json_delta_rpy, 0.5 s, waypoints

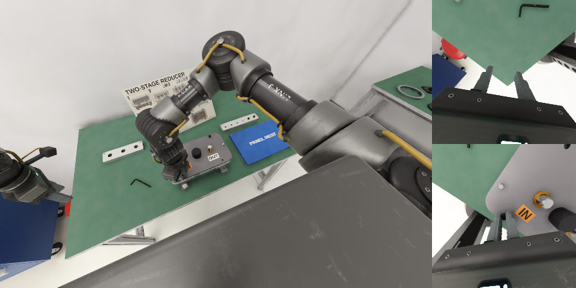R 384 17 109, -1 0 -100, 81 -59 -1, 11. L 430 380 192, 0 -1 -100, -85 -53 0, 48. Base. Camera 116 -27 666, 53 -22 -82, -38 -92 0

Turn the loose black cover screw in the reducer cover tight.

{"right": {"position": {"x": 0.1, "y": 0.1, "z": -0.1}, "rotation": {"roll": 0.0, "pitch": 0.1, "yaw": -68.2}, "grip": 0.00}, "left": {"position": {"x": 0.1, "y": -0.1, "z": 0.0}, "rotation": {"roll": 0.1, "pitch": 0.0, "yaw": 0.0}}}
